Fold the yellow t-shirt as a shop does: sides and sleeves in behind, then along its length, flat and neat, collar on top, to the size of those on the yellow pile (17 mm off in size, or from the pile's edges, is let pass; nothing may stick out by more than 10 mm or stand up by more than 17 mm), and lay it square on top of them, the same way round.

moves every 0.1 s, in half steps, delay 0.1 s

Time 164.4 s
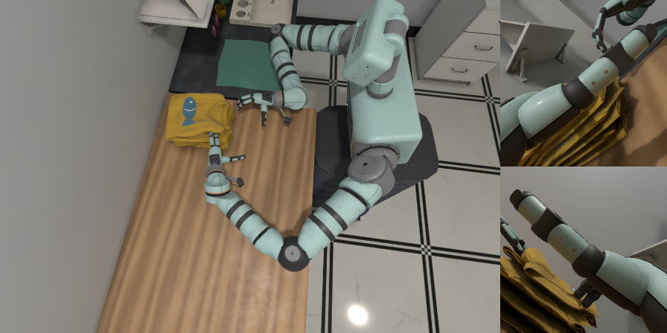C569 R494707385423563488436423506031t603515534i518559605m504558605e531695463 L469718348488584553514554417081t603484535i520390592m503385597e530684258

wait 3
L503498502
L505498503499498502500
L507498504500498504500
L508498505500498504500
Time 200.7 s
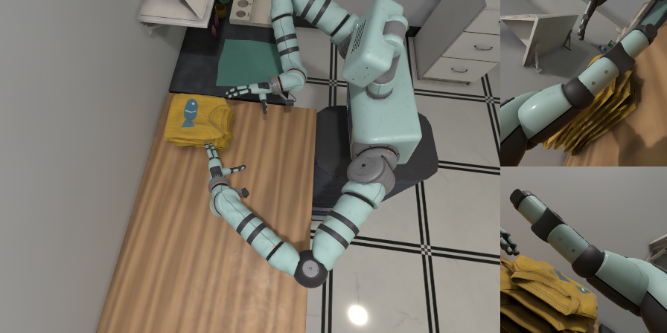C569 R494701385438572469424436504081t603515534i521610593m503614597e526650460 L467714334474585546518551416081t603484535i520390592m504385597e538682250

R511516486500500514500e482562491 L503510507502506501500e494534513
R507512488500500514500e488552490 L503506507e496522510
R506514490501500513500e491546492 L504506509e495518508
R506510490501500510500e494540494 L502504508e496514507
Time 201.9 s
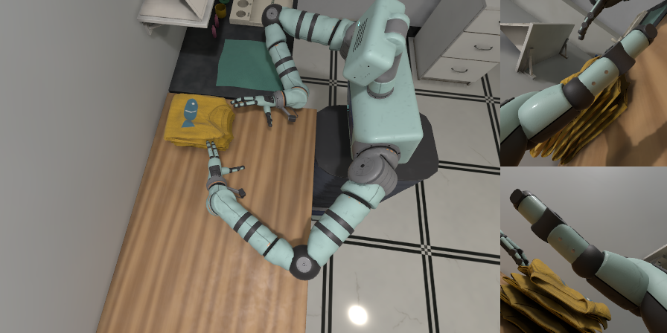C569 R496707380426560469436423504081t603515534i521610593m503614597e523671458 L467718337476584549514553416081t603484535i520390592m504385597e537688252

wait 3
L502496504
hold
L503498507
L503498507
L503496507
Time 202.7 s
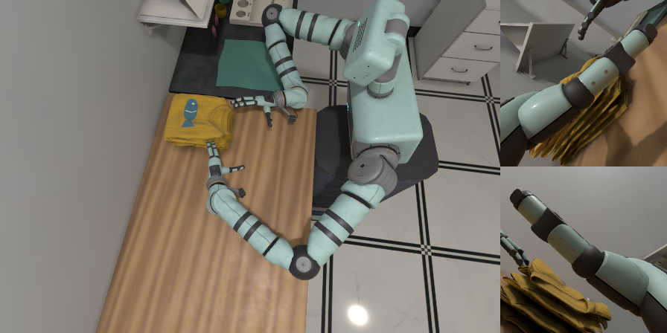C569 R496707380426560469436423504081t603515534i521610593m503614597e523671458 L467718337476584549514553416081t603484535i520390592m504385597e537688252

L505496508
L505498508
L505498508
L502498508
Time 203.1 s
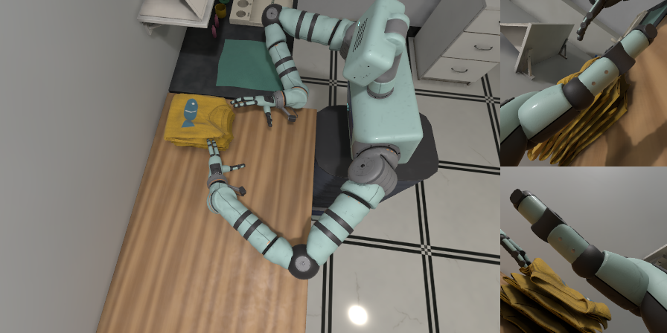C569 R496707380426560469436423504081t603515534i521610593m503614597e523671458 L468718339476584549514553416081t603484535i520390592m504385597e537688253

L502496508
L505496508
L505498508
L504498509
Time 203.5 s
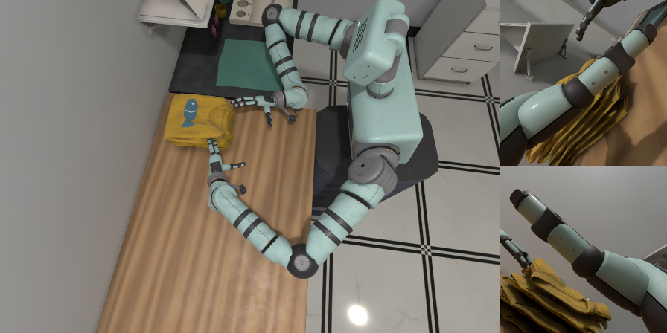C569 R496707380426560469436423504081t603515534i521610593m503614597e523671458 L468718340476584549514553416081t603484535i520390592m504385597e536688253

L504496509
L502496508
L503496507
L503496507
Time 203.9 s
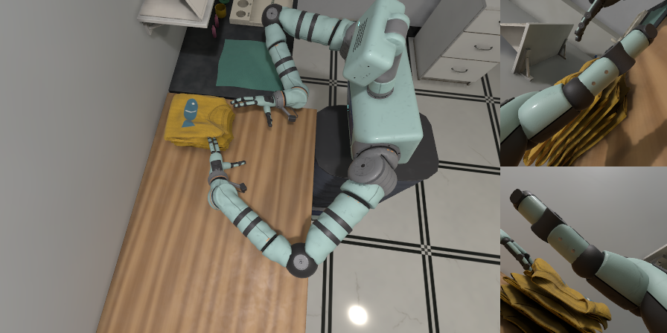C569 R496707380426560469436423504081t603515534i521610593m503614597e523671458 L468718342476584549514553416081t603484535i520390592m503385597e535688254

hold
hold
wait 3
L502498501
L502500501
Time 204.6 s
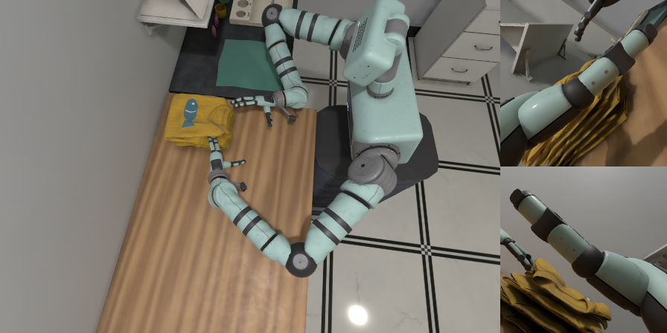C569 R496707380426560469436423504081t603515534i521610593m503614597e523671458 L468718342476584549514553416081t603484535i520390592m503385597e535688254

hold
L503498499
hold
L504498500
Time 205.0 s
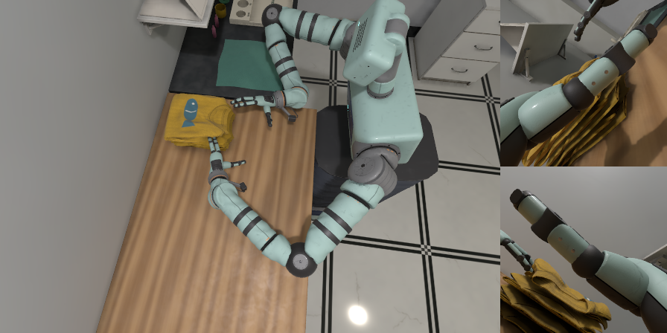C569 R496707380426560469436423504081t603515534i521610593m503614597e523671458 L468719342476584549514553416081t603484535i520390592m503385597e535689254

L504498500
L506498499
hold
L507498500
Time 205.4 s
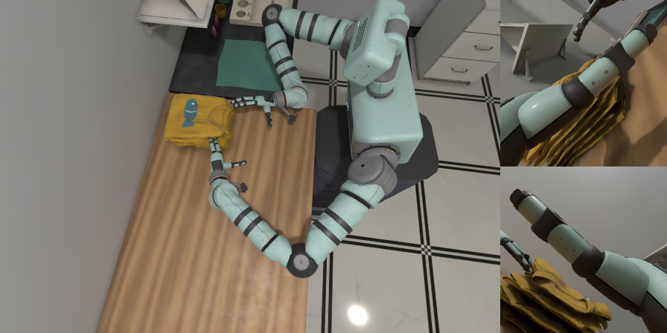C569 R496707380426560469436423504081t603515534i521610593m503614597e523671458 L469719342476584549515553416081t603484535i520390592m503385597e536689253

L507498500
L507496500
L507496500
hold
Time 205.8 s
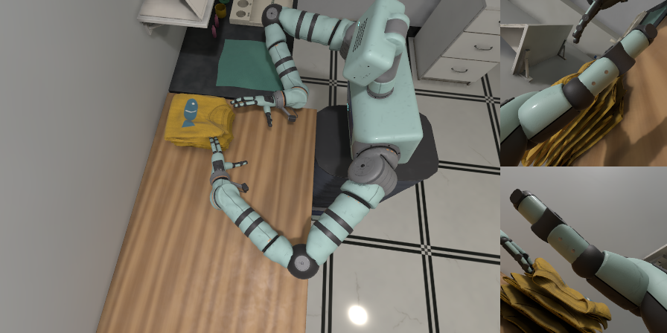C569 R496707380426560469436423504081t603515534i521610593m503614597e523671458 L470719341476584549515553416081t603484535i520390592m503385597e536688253

L504498500
L504498500
hold
hold
hold
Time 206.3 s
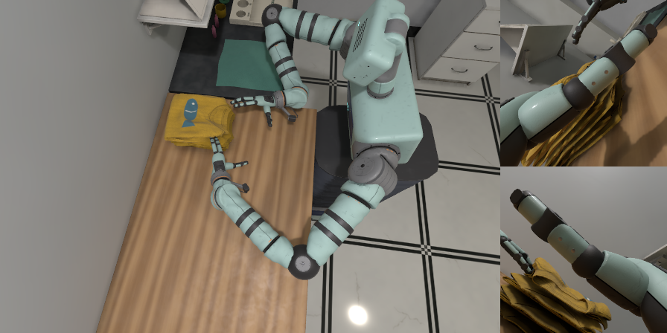C569 R496707380426560469436423504081t603515534i521610593m503614597e523671458 L470719341476584549515553416081t603484535i520390592m503385597e537688252

hold
L504496500
L507496500
L507498500
L507498500
L507496500
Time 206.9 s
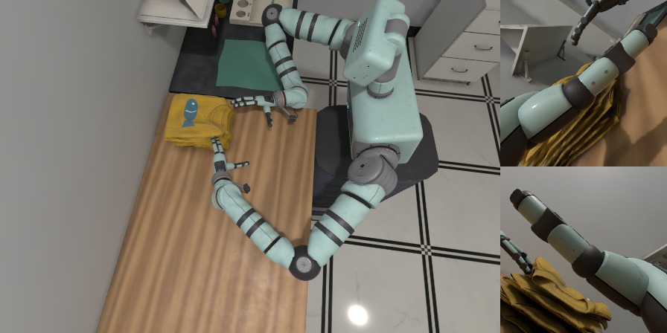C569 R496707380426560469436423504081t603515534i521610593m503614597e523671458 L471719341476584549515553416081t603484535i520390592m503385597e538688252

L507496500
L507496500
L506498499
L506498499
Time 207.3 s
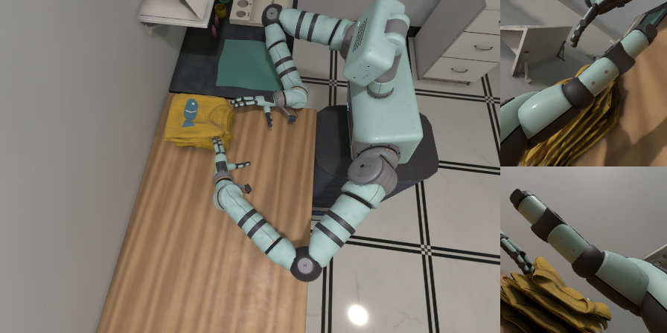C569 R496707380426560469436423504081t603515534i521610593m503614597e523671458 L472719341476584549514553416081t603484535i520390592m503385597e538688251

L506496499
L504496500
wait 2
L503498499
L502498497
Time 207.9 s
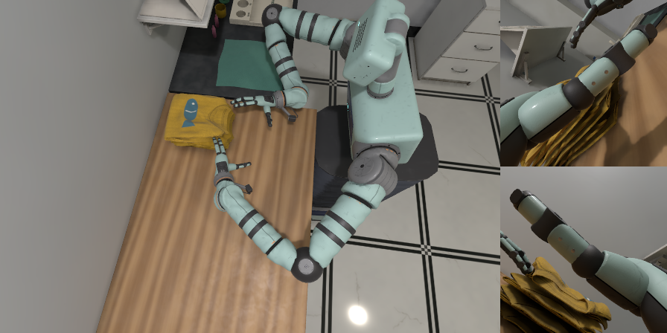C569 R496707380426560469436423504081t603515534i521610593m503614597e523671458 L473719340476584549514553416081t603484535i520390592m503385597e539688251

L502496494
L502496494
L500496493
L501496491
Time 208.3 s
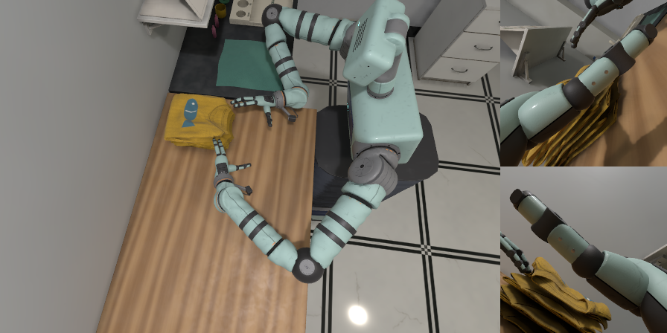C569 R496707380426560469436423504081t603515534i521610593m503614597e523671458 L473719339476584549514553416081t603484535i520390592m504385597e539688250

L501496491
L502496494
L500496496
L499492494
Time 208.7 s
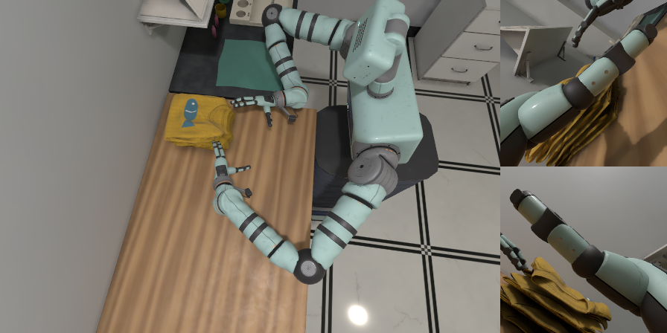C569 R496707380426560469436423504081t603515534i521610593m503614597e523671458 L472719337476584549514553416081t603484535i520390592m504385597e540688250

L499488494
L499486494
L496484495
L495484497
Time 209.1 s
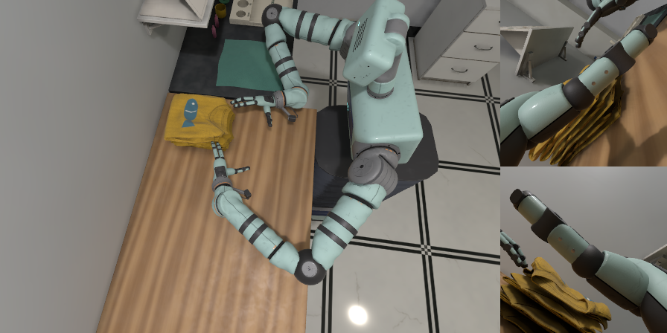C569 R496707380426560469436423504081t603515534i521610593m503614597e523671458 L472717335476584549514553416081t603484535i520390592m504385597e540687249

L495482497
L495478497
L495478497
L496482500e491488504
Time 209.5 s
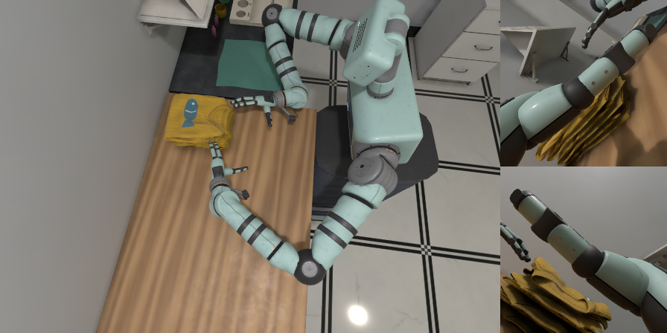C569 R496707380426560469436423504081t603515534i521610593m503614597e523671458 L470714334476584549514553416081t603484535i520390592m504385597e540686249

L497486501
L497488501
L500492500
hold
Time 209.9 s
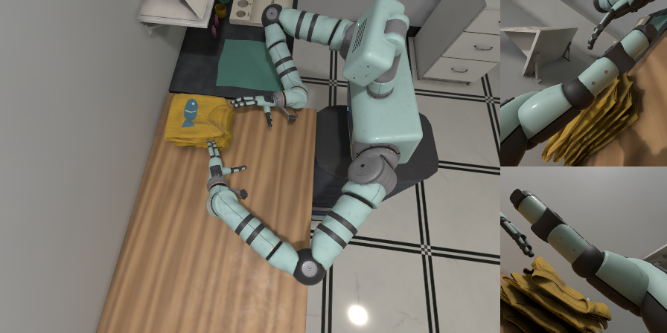C569 R496707380426560469436423504081t603515534i521610593m503614597e523671458 L469711334476584549514553416081t603484535i520390592m504385597e539683249

hold
hold
L502492504
L500488507
L499486509499500497500
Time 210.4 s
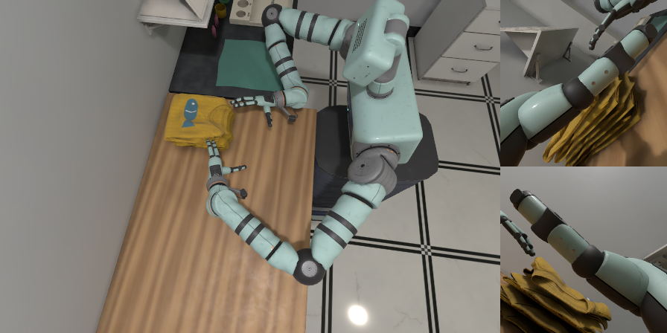C569 R496707380426560469436423504081t603515534i521610593m503614597e523671458 L468710335476584549514553416081t603484535i520390592m504385597e538683250

L501484510499502497500
L500484514501502498500
L501484517501502498500
L502490520499502497500
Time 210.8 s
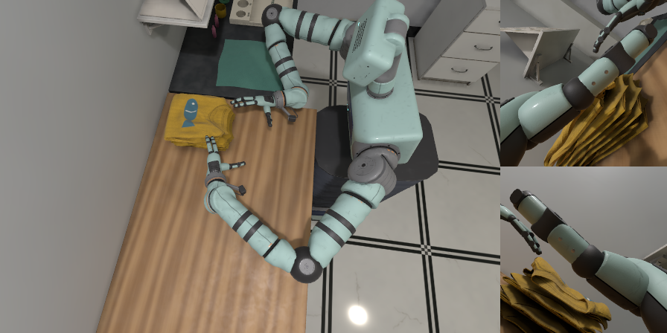C569 R496707380426560469436423504081t603515534i521610593m503614597e523671458 L468708337478584549514553416081t603484535i520390592m504385597e537682251

L501494522
L502498527501500498500
L503500528
L503500525
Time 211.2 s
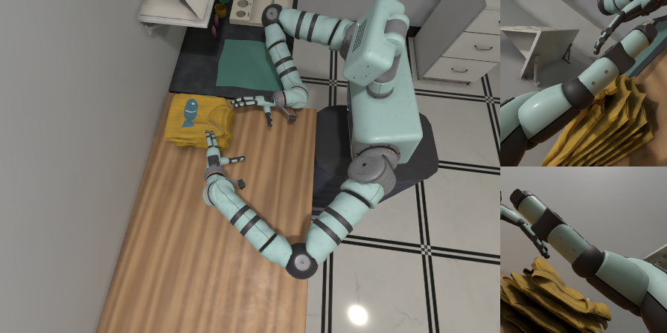C569 R496707380426560469436423504081t603515534i521610593m503614597e523671458 L468707343480585549515552416081t603484535i520390592m504385597e533682254

L502500523
L503502514
L503504507
L503508502
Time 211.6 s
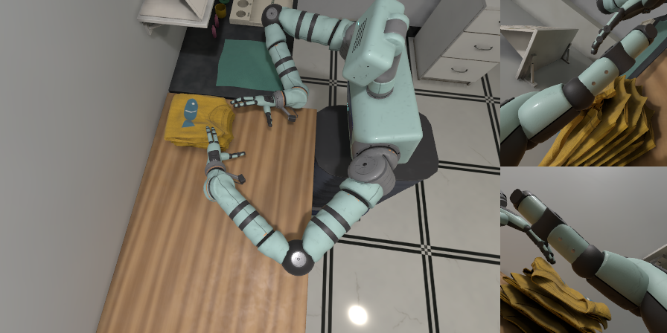C569 R496707380426560469436423504081t603515534i521610593m503614597e523671458 L468708346480585549515552416081t603484535i520390592m504385597e532683255

L503512499
L501512498
L501510498
L502506497
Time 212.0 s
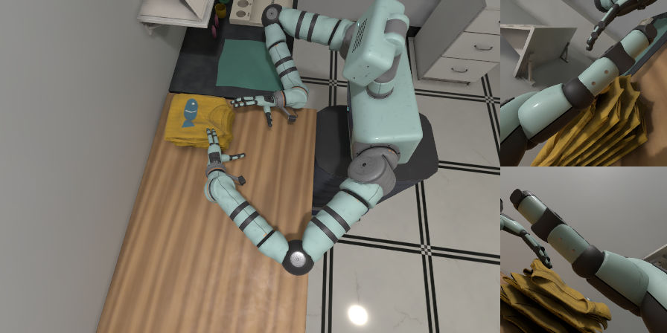C569 R496707380426560469436423504081t603515534i521610593m503614597e523671458 L468712345480585549515553416081t603484535i520390592m504385597e532685255

L503504495
L502504494
L502504494
L502502494
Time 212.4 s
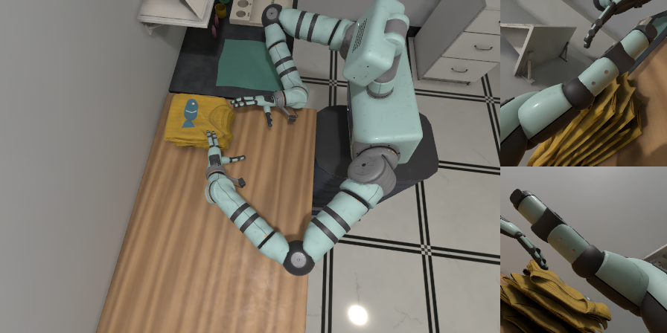C569 R496707380426560469436423504081t603515534i521610593m503614597e523671458 L468713344480584550515553416081t603484535i520390592m504385597e533686255

L502500494
L500500496
L502498497
L502498497
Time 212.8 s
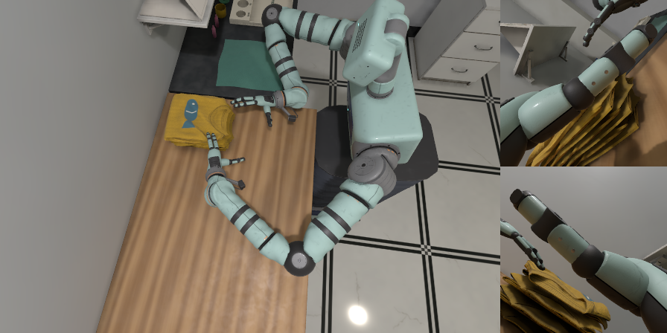C569 R496707380426560469436423504081t603515534i521610593m503614597e523671458 L468714343480585549515553416081t603484535i520390592m504385597e534687255

hold
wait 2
L503498499
L503500499
hold
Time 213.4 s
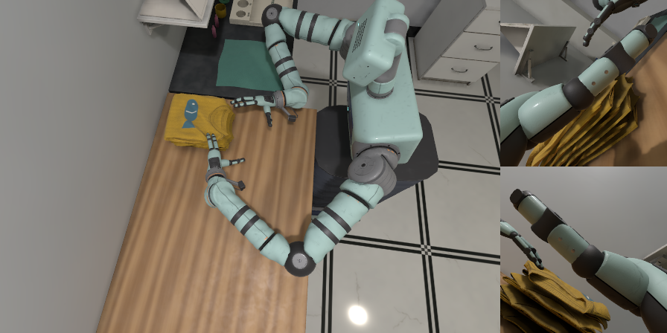C569 R496707380426560469436423504081t603515534i521610593m503614597e523671458 L468714342480585549515553416081t603484535i520390592m504385597e534687254

L502502501
L502502501
L503502499
hold
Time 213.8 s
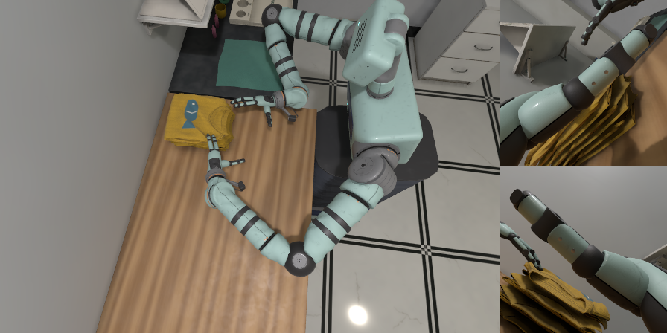C569 R496707380426560469436423504081t603515534i521610593m503614597e523671458 L468715342480584550515553416081t603484535i520390592m504385597e534688254

L502500501
L502496501
L502492501e494492501
L502488501
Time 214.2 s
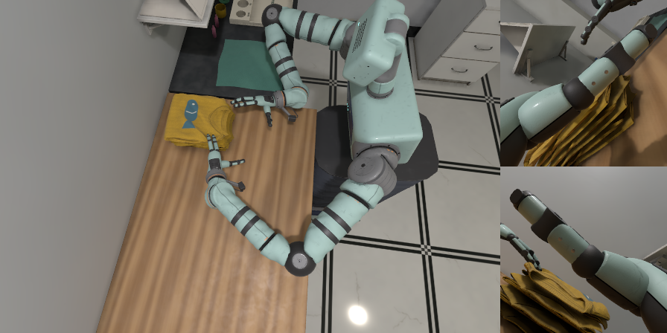C569 R496707380426560469436423504081t603515534i521610593m503614597e523671458 L468715342480584550515553416081t603484535i520390592m504384597e534687254

L502484501
L503482499
L503482499
L502482501
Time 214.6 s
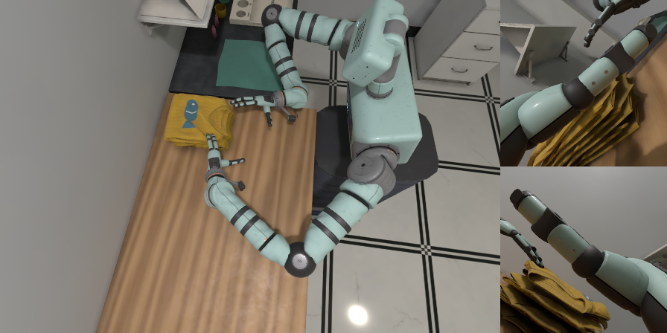C569 R496707380426560469436423504081t603515534i521610593m503614597e523671458 L468713342480585549515552416081t603484535i520390592m504385597e534685254

L501484503
L503486502
L503490502
hold
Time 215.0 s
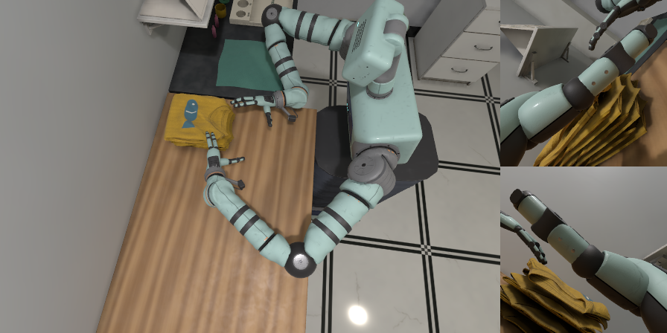C569 R496707380426560469436423504081t603515534i521610593m503614597e523671458 L468710342480585549515552416081t603484535i520390592m504385597e534684254

L502496501
hold
hold
R503496507500496500500
R500494512501492498500e510472521
